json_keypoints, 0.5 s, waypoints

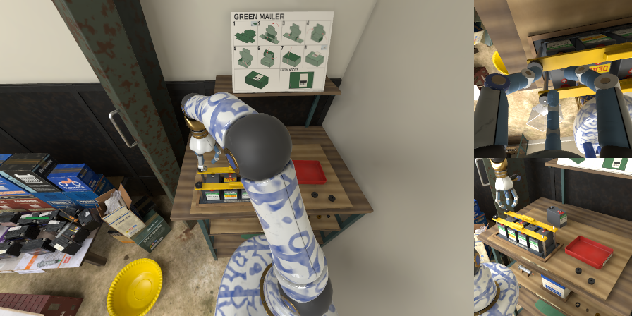R 470 254 1028, -1 -1 -100, -64 -77 2, 35, tips 0 -26 147, 22 13 146, -22 13 146. Base. Camera 19 148 1549, 67 -3 -74, -4 -100 0
{"arm": {"points": [471.4, 255.0, 1147.9, 487.9, 274.9, 1027.4, 452.5, 232.2, 1028.3], "thumb": [0.0, -25.8, 146.8], "index": [22.1, 12.8, 146.3], "middle": [-22.1, 13.3, 146.5]}, "base": [0.0, 0.0, 0.000]}

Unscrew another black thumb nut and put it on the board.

{"arm": {"points": [477.4, 282.0, 1136.8, 494.6, 302.0, 1016.5, 458.1, 260.9, 1017.1], "thumb": [0.0, -25.3, 146.4], "index": [22.3, 13.0, 145.6], "middle": [-22.1, 13.4, 146.4]}, "base": [-0.1, 0.0, 0.000]}
